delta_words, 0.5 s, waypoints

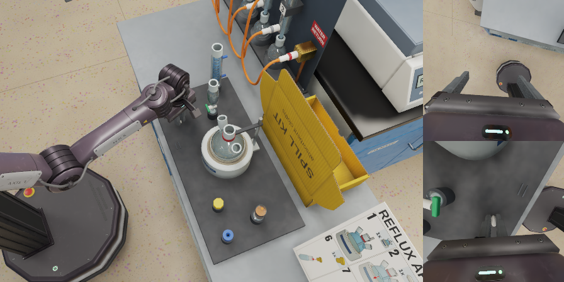R -91 910 536, 0 100 0, -69 0 -73, 10. L -440 665 853, 0 100 0, 50 0 -87, 110. Camera 938, 1 89 45, 100 -1 0

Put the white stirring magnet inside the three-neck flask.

R right 5 up 25 near 5 ccw 3 tipright 4 close 10 L right 0 tipaway 0
